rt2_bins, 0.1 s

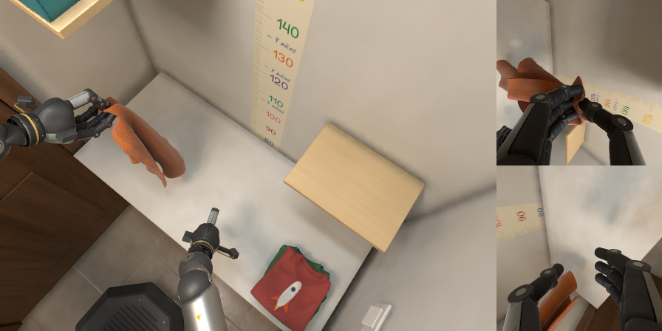R 637 -98 229, 51 34 -79, -78 -21 -59, 48, tips 0 -34 145, 23 32 147, 0 32 147, -23 32 147. L 655 185 562, 81 -1 -59, 59 -1 81, 3, tips 0 8 142, 23 -4 144, 0 -13 147, -23 -5 145. Base. Camera 560 -288 1176, 28 21 -94, 62 -79 1

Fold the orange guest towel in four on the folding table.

0 125 135 127 140 130 125 165 128 126 129 128 128 129 128 128 129 128 128 128 128 128 128 128 128 128 255 128 128 128 128 128 128 128 128 128 128 128 128 128 128 128
